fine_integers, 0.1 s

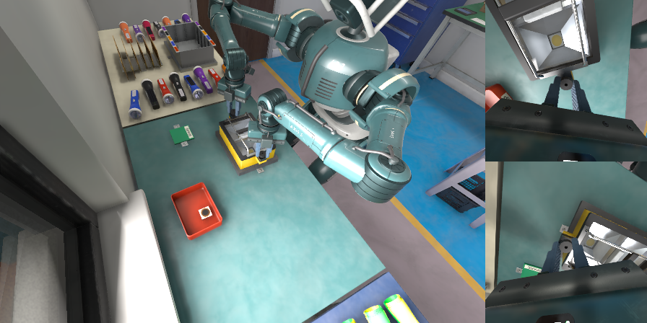R 376 -110 95, -1 0 -100, -59 81 0, 23. L 376 119 97, 0 0 -100, -87 50 0, 22. Base. Camera 677 506 690, -30 -52 -80, -90 44 5
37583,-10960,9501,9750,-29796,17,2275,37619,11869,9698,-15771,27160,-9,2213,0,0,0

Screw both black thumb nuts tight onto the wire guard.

37588,-10961,9506,2665,-31292,165,0,37612,11873,9700,-9114,30012,105,31,-2,12,3
